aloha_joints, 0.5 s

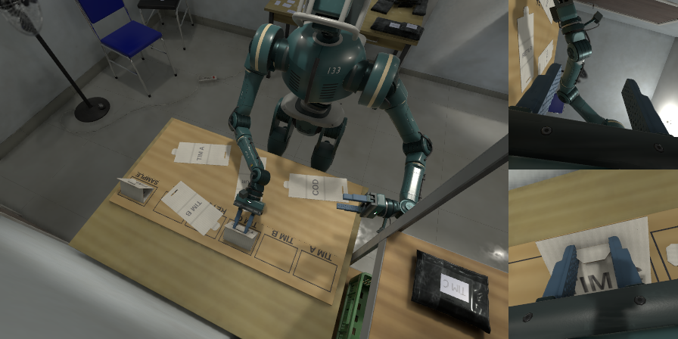R joints 32 8 -47 80 -19 -55 56, 629 -55 89, 87 1 -49, 1 -100 -1, 35. L joints 2 46 -1 93 136 -72 4, 433 251 219, 26 -96 0, 1 0 100, 70. Torso joints 454. Base. Camera 902 132 1050, -47 -22 -85, -42 91 0
[0.037, 0.812, -0.024, 1.623, 2.365, -1.251, 0.069, 0.63, 0.554, 0.140, -0.817, 1.390, -0.325, -0.959, 0.983, 0.32, 0.454, 0.000, 0.000, 0.000]

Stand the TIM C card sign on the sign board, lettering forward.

[0.037, 0.811, -0.024, 1.622, 2.365, -1.251, 0.069, 0.63, 0.552, 0.139, -0.818, 1.388, -0.329, -0.956, 0.987, 0.46, 0.454, 0.000, 0.000, 0.000]
